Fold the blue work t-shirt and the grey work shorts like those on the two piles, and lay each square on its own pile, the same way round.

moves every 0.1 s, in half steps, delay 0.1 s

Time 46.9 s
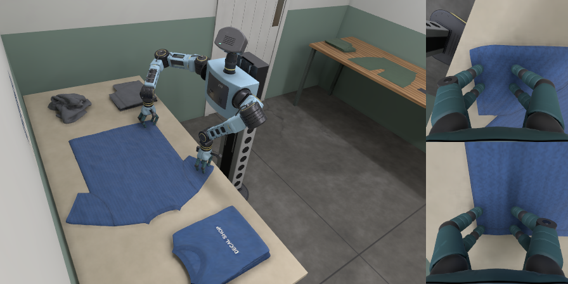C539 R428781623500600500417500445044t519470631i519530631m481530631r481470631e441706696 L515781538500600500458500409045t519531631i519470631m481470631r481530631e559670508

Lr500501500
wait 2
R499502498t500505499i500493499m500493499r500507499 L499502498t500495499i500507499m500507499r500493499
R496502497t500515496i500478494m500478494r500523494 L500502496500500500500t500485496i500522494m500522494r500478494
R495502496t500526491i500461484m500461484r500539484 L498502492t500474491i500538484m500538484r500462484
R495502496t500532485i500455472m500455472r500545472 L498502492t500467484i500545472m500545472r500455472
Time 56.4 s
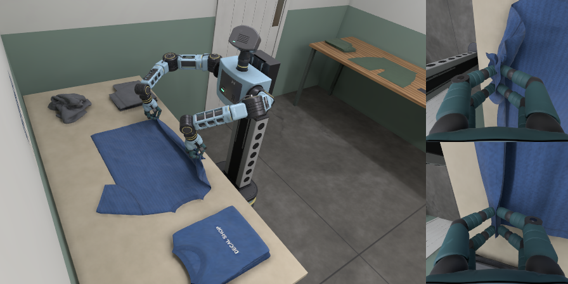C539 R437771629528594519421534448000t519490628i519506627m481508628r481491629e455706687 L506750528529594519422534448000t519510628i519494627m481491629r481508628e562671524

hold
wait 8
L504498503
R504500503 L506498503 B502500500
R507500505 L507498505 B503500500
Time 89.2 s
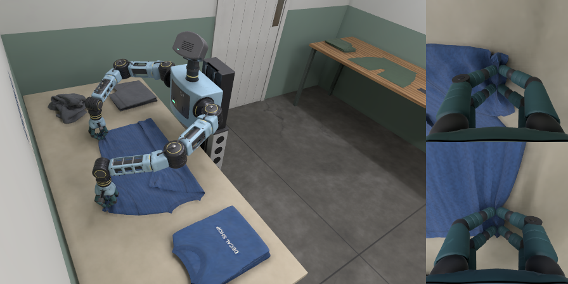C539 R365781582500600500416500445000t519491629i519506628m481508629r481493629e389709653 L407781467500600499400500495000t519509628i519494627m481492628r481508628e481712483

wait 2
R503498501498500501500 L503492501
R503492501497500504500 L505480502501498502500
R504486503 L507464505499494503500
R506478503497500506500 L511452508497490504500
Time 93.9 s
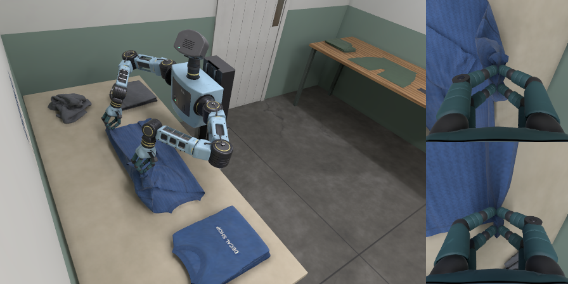C539 R379768591472594482422466448000t519491629i519507628m481508629r481493628e395706677 L443746491479597486419475447000t519509628i519494627m481493628r481508628e528700478

R499500469e484498468 L499498469 B491490500
R498498467 L498498467498500501500 B491489500
R498498464 L498498464 B491488500
R498498463 L498500463 B491488500
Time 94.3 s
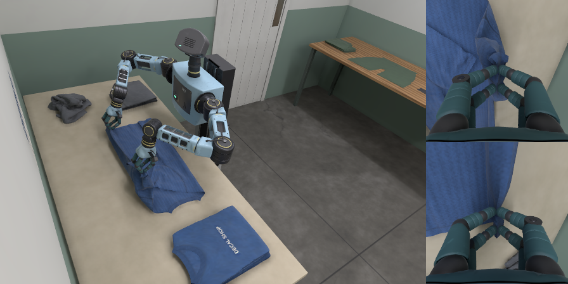C539 R379768592471594481422466448000t519491629i519507628m481508629r481493628e393705678 L443746492479597486419474447000t519509628i519494627m481493628r481508628e529700485

R495500462 L497500461 B491488500
R497500461 L497500461 B490488500
R497500458 L497498458 B489487500
R497498458 L498498460e499494498 B489487500
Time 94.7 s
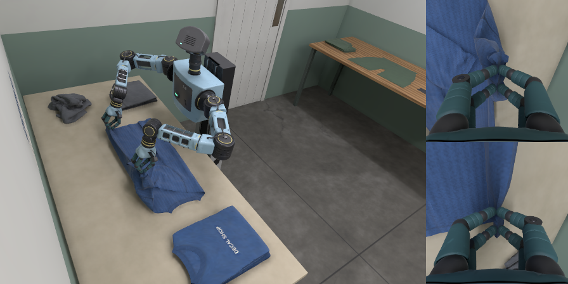C539 R379769591471594481422466448000t519491629i519507628m481508629r481493628e392706678 L443746491479597486419474447000t519509628i519494627m481493628r481508628e530700491

R497498458 L497498458 B490486500
R496498456 L496498456 B490486500
R496498456 L495498455 B489486500
R496498456 L496498456 B489487500
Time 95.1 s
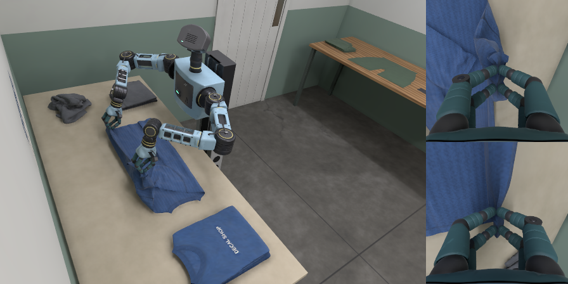C539 R379769592471594481422466448000t519491629i519507628m481508629r481493628e391707678 L443746492479597486419474447000t519509628i519494627m481493628r481508628e531699499

R499498457 L499498457 B489487500
R496498456 L497498458 B489486500
R496500456 L496498456 B489486500
R496500459e497494454 L496498459 B490487500
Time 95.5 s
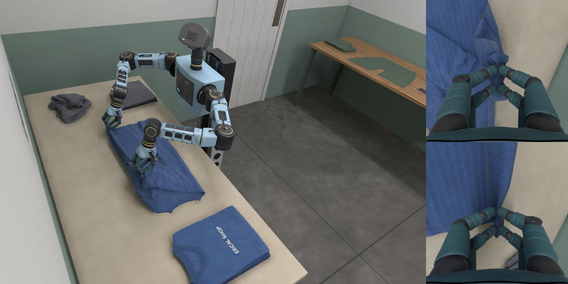C539 R379768591471594481422466448000t519491629i519507628m481508629r481493628e391708678 L443746491478597486419474447000t519509628i519494627m481493628r481508628e531699506

R497500461e499496453 L496498459 B490487500
R496498459 L497498458 B490487500
R498498460 L497498461 B490488500
R498498463 L498498464 B490488500
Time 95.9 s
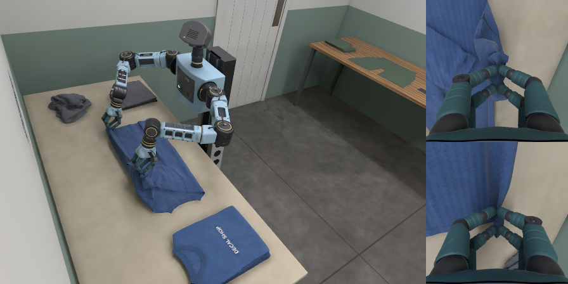C539 R379769592471594482422466448000t519491629i519507628m481508629r481493628e391707678 L443746491479597486419474447000t519509628i519494627m481493628r481508628e530699511

R498498464 L497498465 B491489500
R498498467 L498498467 B492489500
R498500467 L496498468 B492490500
R499500469 L496498468 B492490500
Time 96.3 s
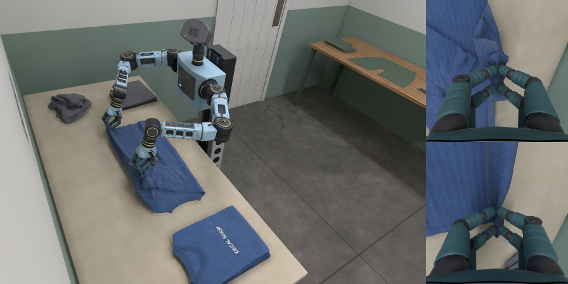C539 R379768591471594481422466448000t519491629i519507628m481508629r481493628e393708678 L443746491479597486419474447000t519509628i519494627m481493628r481508628e529699517

R498498471 L498498471 B493491500
R498498476 L500498475 B493492500
R498498476 L499498478 B494493500
R499500478 L500498479 B495493500
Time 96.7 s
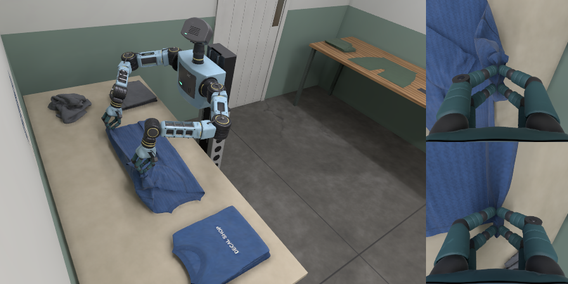C539 R379768591471594481422466448000t519491629i519507628m481508629r481493628e394708678 L443746491478597486419474447000t519509628i519494627m481493628r481508628e528700522

R498498480 L499498482 B495494500
R497500486 L497498483 B496495500
R500498488 L499496487 B497496500
R501498490 L500498491 B497496500
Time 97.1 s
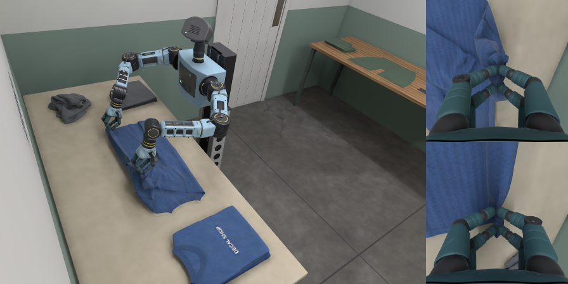C539 R379769591471594481422466448000t519491629i519507628m481508629r481493628e395708678 L443746491479597486419474447000t519509628i519494627m481493628r481508628e527700525

R501498493 L499498494
R501498497 L501498497 B499498500
hold
L500498500
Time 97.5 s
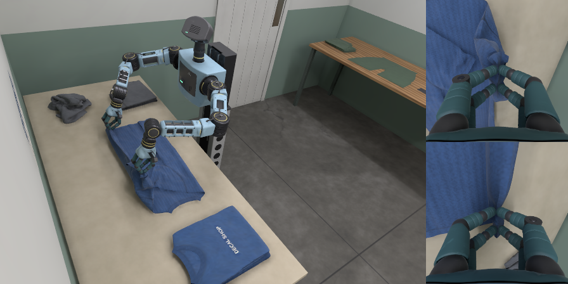C539 R379768591471594481422466448000t519491629i519507628m481508629r481493628e396709677 L443746491478597486419474447000t519509628i519494627m481493628r481508628e526700527

hold
R501498502
hold
hold
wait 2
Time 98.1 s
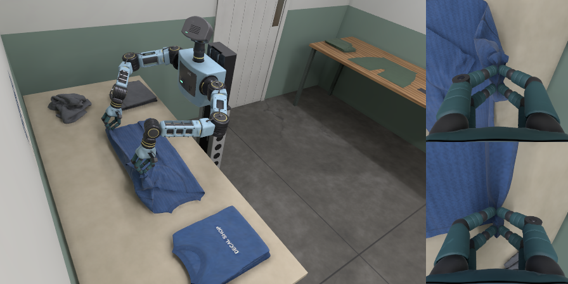C539 R379768590471594481422466448000t519491629i519507628m481508629r481493628e396709677 L443746490478597485419474447000t519509628i519494627m481493628r481508628e526700527

R506500506497500504500 L509498509499496503500
R509500509496500505500 L519500514500494504500
R517500514492500511500 L534502525499488507500
R520500516492500514500 L545506532500484512500
R523502517490500515500r500537469 L552510535498482513500
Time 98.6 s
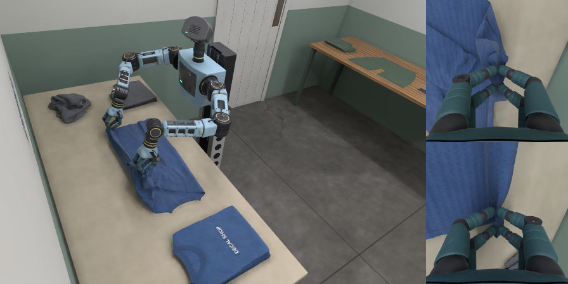C539 R380769591469593479423463449000t519491628i519507628m481508629r481493628e395709679 L445747492477596485422472444000t519509628i519494627m481493628r481508628e530700527

R525504516488500516500 L555514538499482514500
R523506517488500516500 L555518538501482513500
R523506517489500517500 L555522538501480513500
R520508516489500517500 L556528540502480515500
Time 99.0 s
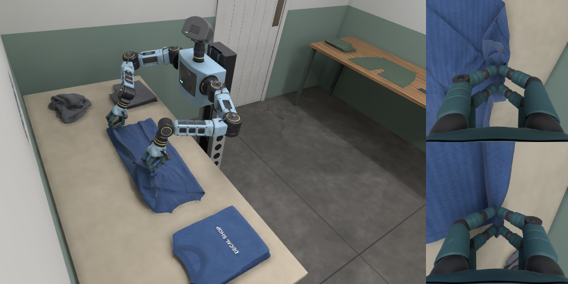C539 R383769593461588474426453451000t519491628i519507628m481508629r481493628e395710683 L453749497471594481430466437000t519509628i519494627m481493628r481508628e543700529

R520508516489500517500 L556534540501478518500
R519508514488500516500 L557542541500478521500
R519508514488500516500 L556548540500478521500
R517510514486500517500 L554552539500478521500
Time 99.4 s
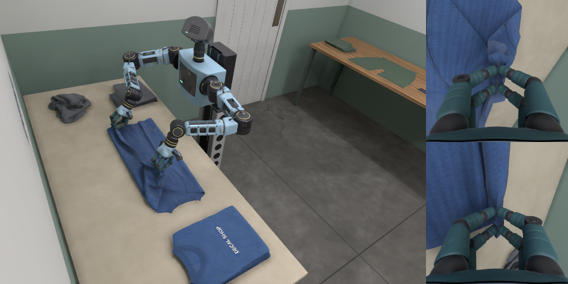C539 R387771596452582468432442455000t519491628i519507628m481509629r481493628e394712686 L463755504464590476444458429000t519509628i519494627m481493628r481508628e559698536

R516512512487500518500e501510506 L549552535501480518500
R516514512487500518500 L543550531501482518500
R515512510489500517500 L536548528502486515500
R515514510488500516500 L531546524502486515500r500465471
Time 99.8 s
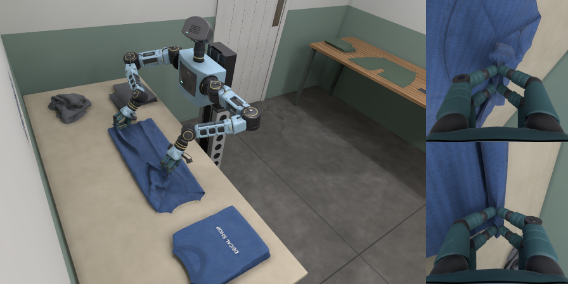C539 R389772597444574463438433459000t519491628i519507628m481509629r481493628e395714688 L471764509458586471457453423000t519509628i519495627m481493628r481506628e567696541

R515514510488500516500 L528544521502488515500
R512514509490500515500 L520536516502488512500
R509512509492500511500 L514528513500492509500
R506506506495500507500 L509516509
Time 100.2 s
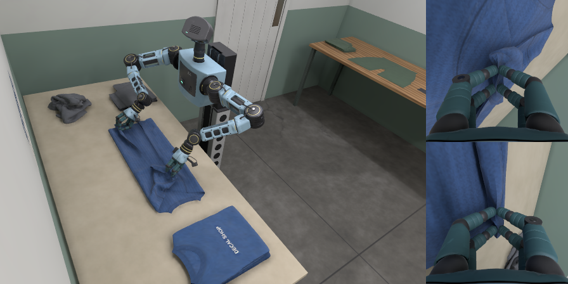C539 R391775598438566459445425463000t519491628i519507628m481509629r481493628e395717688 L475771512453583469466451420000t519509628i519495627m481493628r481506628e569695543

L505508504499498503500
hold
hold
R501500502
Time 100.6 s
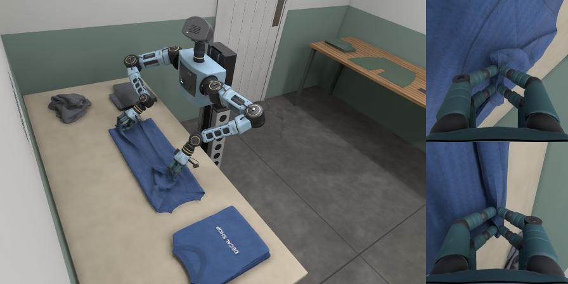C539 R391775599436564458446423465000t519491628i519507628m481509629r481493628e396718688 L475772512452582468468450419000t519509628i519494627m481493628r481506628e570695544

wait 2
L500498504
R500498504
L498496505
hold
R499500503
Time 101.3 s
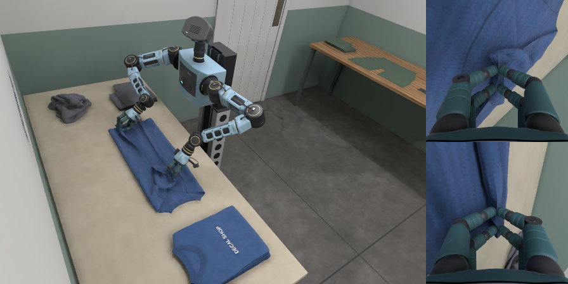C539 R391775599436564458446424465000t519491628i519507628m481509629r481493628e396718688 L475772512452582468468450419000t519509628i519494627m481493628r481506628e570695544

L501498502
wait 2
L503498505502500499500
L504500507501500497500
L506500510503500494500
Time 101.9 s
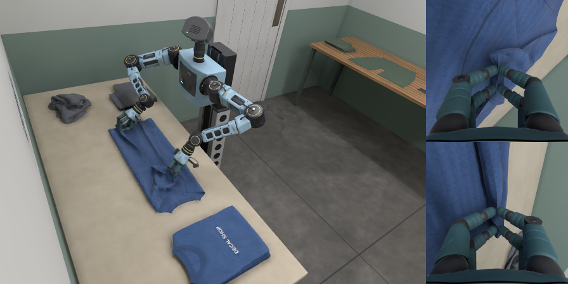C539 R391776599436564458446424465000t519491628i519507628m481509629r481493628e396718688 L475772512452582469468451419000t519509628i519494627m481493628r481506628e570695544

L508500514502502492500
L509500516504502491500
L510500515504502491500
L510500515504504491500
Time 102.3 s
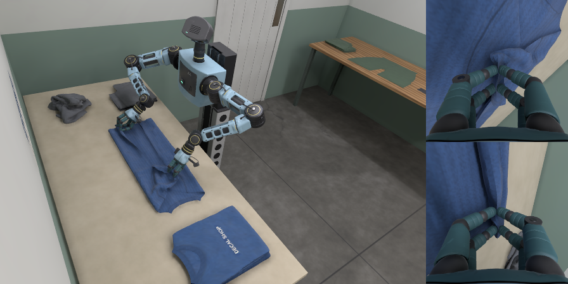C539 R391776599436564458446424465000t519491628i519507628m481509629r481493628e396718688 L477773514456585470465454418000t519509628i519494627m481493628r481506628e570695544

L510502515504504491500
L510502513504502491500
L509500511
L504500507502500495500
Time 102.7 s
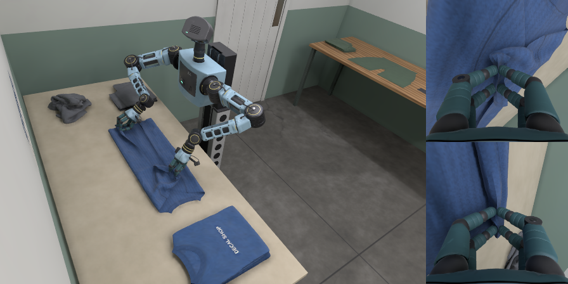C539 R391775599436564458446424465000t519491628i519507628m481509629r481493628e396718688 L478773516460588473462457418000t519509628i519494627m481493628r481506628e570694544

L503498505
hold
hold
hold
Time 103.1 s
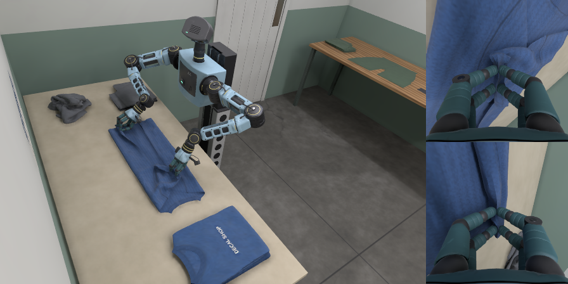C539 R391775599436564458446424465000t519491628i519507628m481509629r481493628e396718688 L479773517461588474461458418000t519509628i519494627m481493628r481506628e569694543

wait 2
L497500499502500499500
Rt500524485i500466473m500464472r500535472 L495500496503500496500t500476485i500533474m500534473r500467474
Rt500521488i500470479m500468477r500531478 L491502491503500494500t500479488i500530479m500531478r500470479
Rt500519489i500472481m500470479r500529480 L488502491505500493500t500480489i500528481m500529480r500472481
Rt500514493i500479488m500477487r500522487 L488502491506500490500t500486493i500521488m500522487r500479488
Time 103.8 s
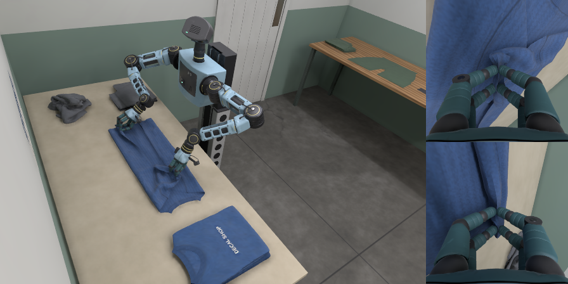C539 R391775599436564458446423465000t519491628i519507628m481509629r481493628e396718688 L478774516463589475460460417000t519509628i519494627m481493628r481506627e568695542

Rt500501499i500496498m500494497r500504497 L490500494508500489500t500498500i500503499m500505498r500497499
R502498503501500497500t500493502i500509503m500507502r500491502 L496500497508500489500t500507502i500490503m500492502r500510503
R502498503503500496500t500489503i500513504m500511503r500487503 L498500501508500489500t500511503i500485504m500487503r500514504
R503496505503500494500t500489503i500515504m500513503r500487503 L500502504508500486500t500512502i500484503m500486502r500515503
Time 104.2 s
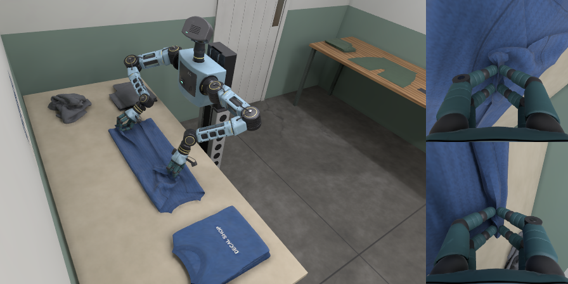C539 R391775599437565458446424464005t519488629i519509629m481511629r481489629e396718688 L476774514469593479458467416005t519512630i519491629m481490629r481510629e564697539

R506496506505500493500t500493501i500510501m500509501 L502502508508500486500t500507501i500490501m500491501r500509501
R508496507506500490500i500504500m500504500r500496500 L505502513508500486500t500503500i500495500r500505500
R511496508506500490500t500497500i500503500m500503500r500497500 L508500514508500486500t500503500i500496500m500496500r500504500
R513496511506500490500i500502500m500502500 L509500516508500486500m500497500
